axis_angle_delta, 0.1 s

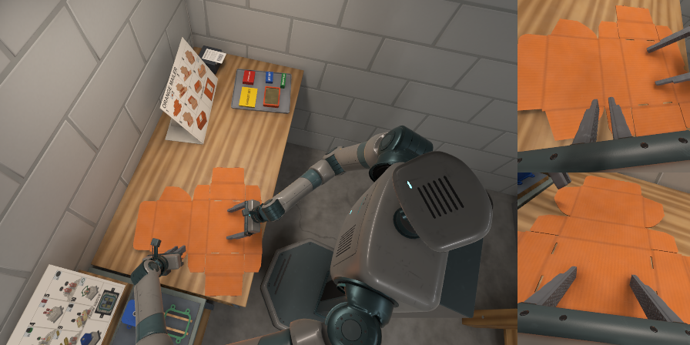R 504 -3 20, 60 27 -75, 42 -91 0, 110. L 629 190 86, 3 -51 -86, -87 -44 23, 20. Base. Camera 287 305 1329, 14 -40 -90, -91 -41 4

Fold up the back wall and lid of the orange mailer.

right position: 0.1 -0.1 -1.2; rotation: -0.31 0.94 -0.17 1.0; gripper: 11.0
left position: -0.2 -1.5 -2.7; rotation: -0.87 0.11 -0.48 3.1
base: 0.0 0.0 0.0
